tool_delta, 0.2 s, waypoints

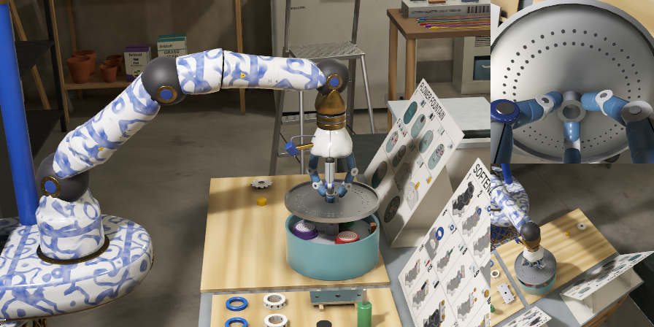R 149 713 1569, 0 100 0, 16 0 99, 22, tips 0 -20 146, 16 10 146, -17 10 146. Base. Camera 879, -2 38 93, 100 5 0

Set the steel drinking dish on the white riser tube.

R501501504501499500485t500515493i483488490m521489488 B500500500
